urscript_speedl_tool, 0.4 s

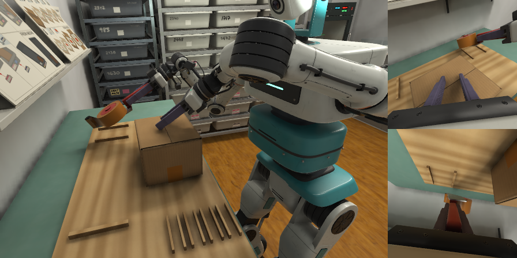R -274 302 877, -81 53 -25, 30 0 -95, 22. L -115 316 685, -77 63 13, 17 0 99, 44. Base. Camera 488, -2 45 89, 100 3 0

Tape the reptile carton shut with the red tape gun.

speedl(in_tool([-0.135, 0.054, -0.048, 0.01, 0.56, -0.01]), a=5) # right
rq_move(255) # right
speedl(in_tool([0.000, 0.000, 0.000, 0.00, 0.00, 0.00]), a=5) # left
rq_move(168) # left
set_base([0.000, 0.000, 0.000])
